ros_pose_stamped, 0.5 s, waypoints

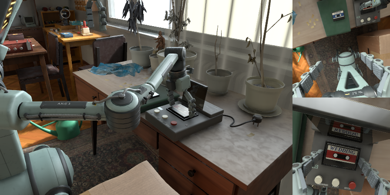R 713 -250 60, 20 0 -98, 0 -100 0, 110. L 481 15 371, 0 0 -100, 0 -100 0, 116. Camera 159 -850 492, 49 76 -42, 84 -54 -1
right_pose: {position: {x: 0.7128, y: -0.2500, z: 0.0602}, orientation: {x: -0.995, y: 0.002, z: -0.099, w: 0.000}}
right_gripper: {position: 0.1099}
left_pose: {position: {x: 0.4811, y: 0.0145, z: 0.3706}, orientation: {x: 1.000, y: 0.000, z: 0.000, w: 0.000}}
left_gripper: {position: 0.1160}

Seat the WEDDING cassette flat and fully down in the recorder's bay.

right_pose: {position: {x: 0.7143, y: -0.2497, z: 0.0681}, orientation: {x: -0.998, y: 0.002, z: -0.056, w: -0.001}}
left_pose: {position: {x: 0.4812, y: 0.0145, z: 0.3704}, orientation: {x: 1.000, y: 0.000, z: 0.000, w: 0.000}}
